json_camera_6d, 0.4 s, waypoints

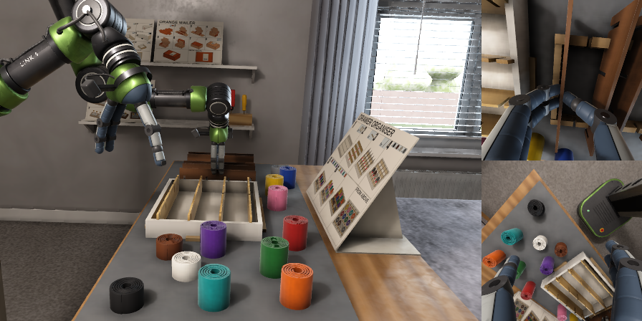R -199 -18 756, -4 97 24, -82 -17 55, 126, tips 0 -75 146, 12 74 147, -12 74 147. L -72 28 1326, -4 98 20, 0 -20 98, 0, tips 0 8 145, 12 -8 146, -12 -8 147. Base. Camera 415, 4 -97 -24
{"right": {"position": [-0.199, -0.018, 0.756], "rotation": [-0.572, 0.177, -0.801, -0.819, -0.166, 0.549], "gripper": 0.126, "thumb": [0.000, -0.075, 0.146], "index": [0.012, 0.074, 0.147], "middle": [-0.012, 0.074, 0.147]}, "left": {"position": [-0.072, 0.028, 1.326], "rotation": [-0.999, -0.038, -0.004, 0.003, -0.198, 0.980], "gripper": 0.000, "thumb": [0.000, 0.008, 0.145], "index": [0.012, -0.008, 0.146], "middle": [-0.012, -0.008, 0.147]}, "base": [0.000, 0.000, 0.000]}

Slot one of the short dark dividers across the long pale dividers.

{"right": {"position": [-0.199, -0.017, 0.755], "rotation": [-0.572, 0.176, -0.801, -0.819, -0.171, 0.547], "gripper": 0.126, "thumb": [0.000, -0.075, 0.146], "index": [0.012, 0.074, 0.147], "middle": [-0.012, 0.074, 0.147]}, "left": {"position": [-0.071, -0.019, 1.310], "rotation": [-0.999, -0.038, -0.004, 0.003, -0.198, 0.980], "gripper": 0.000, "thumb": [0.000, -0.012, 0.134], "index": [0.012, 0.008, 0.139], "middle": [-0.012, 0.010, 0.138]}, "base": [0.000, 0.000, 0.000]}
